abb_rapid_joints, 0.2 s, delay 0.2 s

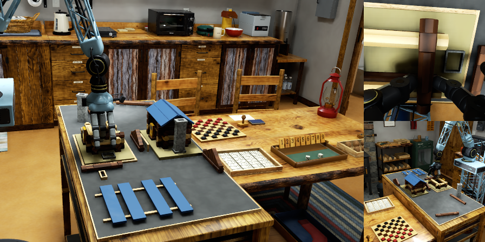R joints 0 24 -10 139 8 17 73, 477 -76 957, 1 -3 -100, 1 -100 3, 20, tips 0 -22 175, 30 95 176, 0 22 178, -30 99 175. Torso joints 579. Camera 226 -1469 1564, 37 86 -36, 93 -37 7
MoveAbsJ [0.4,23.8,-9.9,138.8,8.0,17.1,72.6], vmax, fine, tool0;
g_MoveTo 20.0;
Set_thumb [0.0,-21.7,175.0];
Set_index [30.3,95.1,176.4];
Set_middle [0.0,21.6,177.8];
Set_ring [-30.3,99.2,175.0];
Set_torso [579.0];

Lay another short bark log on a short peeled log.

MoveAbsJ [0.4,23.8,-9.9,138.8,8.0,17.0,72.6], vmax, fine, tool0;
g_MoveTo 28.3;
Set_thumb [0.0,-26.2,175.0];
Set_index [30.3,95.0,176.4];
Set_middle [0.0,25.6,177.7];
Set_ring [-30.3,99.0,175.1];
